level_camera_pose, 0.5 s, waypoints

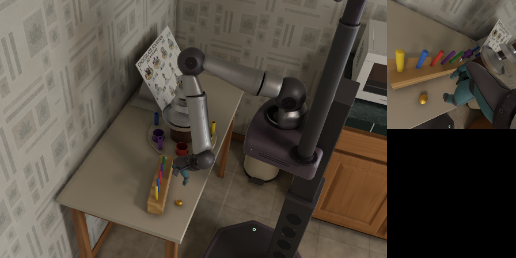R 33 1295 1130, 0 100 1, -58 -1 82, 28, tips 15 17 124, 15 76 125, 7 43 74, -10 40 66, -21 39 60. Base. Camera 1398, 4 67 74, 100 -7 0
R508824532500600501442499582028t500500500i500500500m500500500r500500500l500500500 B500500500

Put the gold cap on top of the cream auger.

R508836519500600500446500584027m500500499l500500499
